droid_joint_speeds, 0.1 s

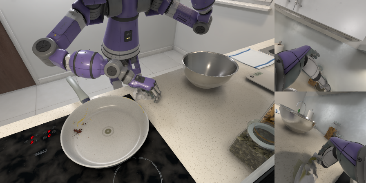R joints 64 56 -71 115 -132 25 -156, 464 -74 27, 16 34 -92, 70 62 35, 5, tips 14 41 123, 21 59 126, 4 61 126, -14 61 124. L joints 67 44 -4 139 41 -90 96, 481 191 430, 65 -64 -40, -75 -61 -25, 96, tips 15 12 123, 21 -106 124, 4 -106 125, -13 -107 122. Torso joints 486. Camera 901 -370 486, -70 34 -63, 46 89 -3

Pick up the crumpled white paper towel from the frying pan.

[-0.09, 0.00, 0.19, 0.22, -0.28, 0.37, 0.36, 0.28, 0.001, -0.041, -0.006, 0.002, 0.035, -0.006, 0.000, 0.000, 0.000, 0.014, 0.015, -0.003, 0.00, 0.00, 0.00, 0.00, 0.00, 0.00, 0.00, 0.00, 0.000, 0.000, 0.000, 0.000, 0.000, 0.000, 0.000, 0.000, 0.000, 0.000, 0.000, 0.000, 0.000]
